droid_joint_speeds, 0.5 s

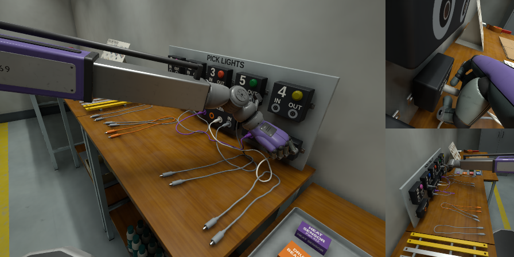R joints 26 80 248 -42 -44 94, 795 -444 50, 45 -11 -89, -2 -99 11, 6, tips 18 30 104, 18 67 105, 6 34 82, -8 30 73, -18 30 64. Torso joints 693. Base. Camera 232 -633 390, 61 65 -46, 75 -66 6

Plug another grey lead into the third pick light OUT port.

[0.07, 0.03, -0.072, 0.23, 0.10, -0.41, 0.94, 0.000, 0.000, 0.000, 0.000, 0.000, 0.000, 0.000, 0.001, 0.002, 0.001, 0.001, 0.002, -0.001, 0.004, 0.014, 0.000, 0.000, 0.000, 0.000]
